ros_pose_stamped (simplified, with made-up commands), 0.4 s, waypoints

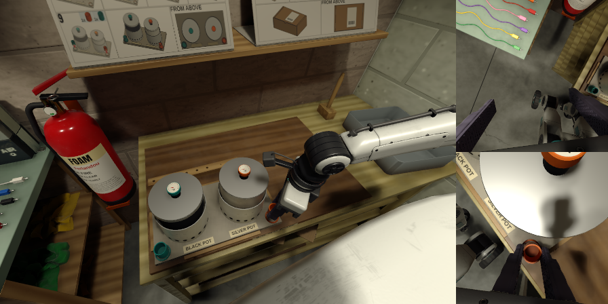R 306 -263 828, 14 10 -98, 62 -78 0, 30. L 350 360 1158, 0 0 -100, 42 -91 0, 128. Base. Head -26 47. Camera 142 -35 1329, 61 -30 -73, -44 -90 0
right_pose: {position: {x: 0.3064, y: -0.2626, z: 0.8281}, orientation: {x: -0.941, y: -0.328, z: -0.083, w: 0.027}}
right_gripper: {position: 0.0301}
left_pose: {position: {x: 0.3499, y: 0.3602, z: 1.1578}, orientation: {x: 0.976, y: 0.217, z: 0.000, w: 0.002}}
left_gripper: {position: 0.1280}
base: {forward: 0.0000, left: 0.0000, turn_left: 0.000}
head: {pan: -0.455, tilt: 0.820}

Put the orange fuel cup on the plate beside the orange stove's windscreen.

right_pose: {position: {x: 0.3055, y: -0.2611, z: 0.8210}, orientation: {x: -0.941, y: -0.327, z: -0.083, w: 0.028}}
right_gripper: {position: 0.0254}
left_pose: {position: {x: 0.3499, y: 0.3601, z: 1.1580}, orientation: {x: 0.976, y: 0.217, z: 0.000, w: 0.002}}
